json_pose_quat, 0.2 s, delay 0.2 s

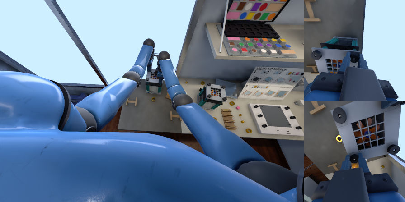R 613 91 206, -1 0 -100, 100 4 -1, 26. L 708 215 206, 0 0 -100, 100 3 0, 26. Base. Camera 91 17 871, 43 12 -89, 28 -96 0
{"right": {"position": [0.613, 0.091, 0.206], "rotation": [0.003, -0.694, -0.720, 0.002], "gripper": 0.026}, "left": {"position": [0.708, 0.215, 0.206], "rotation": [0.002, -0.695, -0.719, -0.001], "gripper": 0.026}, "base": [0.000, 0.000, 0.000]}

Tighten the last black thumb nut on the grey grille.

{"right": {"position": [0.613, 0.091, 0.207], "rotation": [0.003, -0.871, -0.492, 0.002], "gripper": 0.018}, "left": {"position": [0.708, 0.216, 0.206], "rotation": [0.002, -0.872, -0.490, -0.001], "gripper": 0.018}}
